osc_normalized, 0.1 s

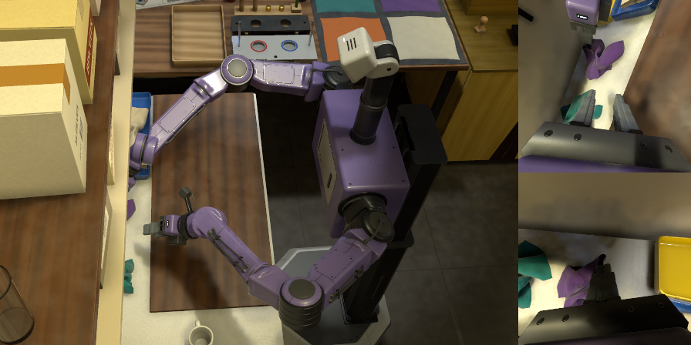R 763 -26 55, 70 26 -67, 34 -94 -1, 2. L 604 110 78, 71 -31 -63, -70 -18 -69, 34. Base. Camera 494 979 1540, -11 -58 -81, -99 10 6

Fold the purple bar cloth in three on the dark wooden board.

[-0.071, -0.017, 0.032, 0.008, -0.014, 0.022, 0.92, -0.025, 0.023, 0.024, -0.074, 0.031, -0.022, 0.28, 0.000, 0.000, 0.000]
